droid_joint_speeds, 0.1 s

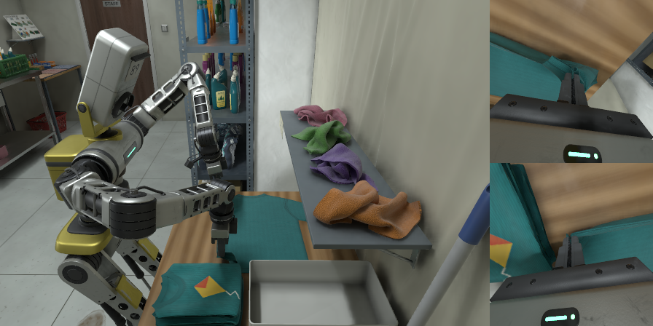R joints 107 45 -117 110 -81 73 -120, 408 -190 886, -4 0 -100, 0 100 0, 3. L joints 131 20 -130 120 -75 57 -87, 383 93 940, 18 6 -98, -16 99 3, 3. Torso joints 373. Base. Camera 497 -945 1559, -2 89 -45, 100 2 -1

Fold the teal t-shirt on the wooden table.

[-0.07, -0.19, 0.09, -0.45, 0.34, 0.24, -0.34, 0.98, -0.22, 0.00, 0.11, -0.53, 0.21, 0.24, -0.87, 1.00, 0.000, 0.000, 0.000, 0.00]
